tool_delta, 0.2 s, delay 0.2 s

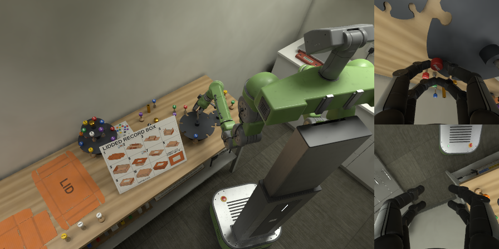R 680 1134 1059, 0 100 0, -97 0 -24, 46, tips 18 -31 146, 18 31 147, -18 31 147, -18 -31 147. L 107 1213 1063, -38 91 15, -37 0 -93, 17, tips 19 16 146, 18 -16 146, -18 -5 142, -18 5 142. Base. Camera 1324, 3 79 61, 100 -4 0

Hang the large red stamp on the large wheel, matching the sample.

R500500500500500500501t500500500i500500500m500500500r500500500 L517498493500500500486t499473485i500539476m500528481r500472481 B500500500
